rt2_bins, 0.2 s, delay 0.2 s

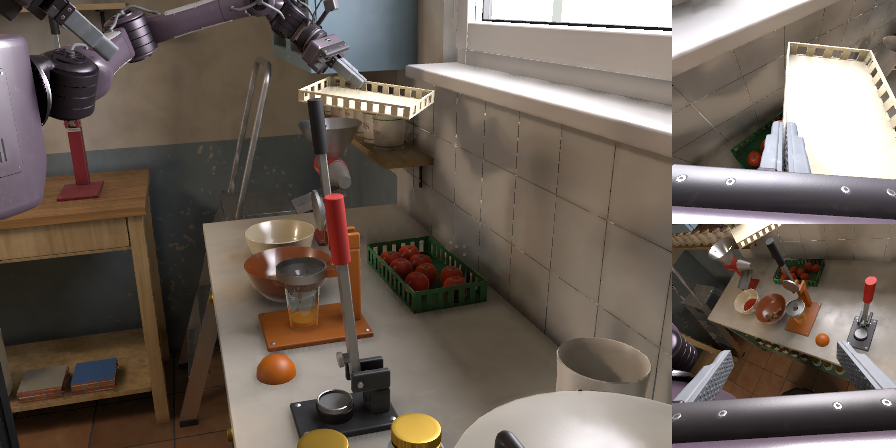R 371 47 600, 0 76 -65, 92 -26 -30, 110. L 369 731 461, 77 11 -62, 8 -99 -8, 2. Camera 1068 -497 628, -50 80 -33, 85 52 -3

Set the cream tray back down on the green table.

0 128 128 128 128 128 128 0 153 107 146 125 117 141 254
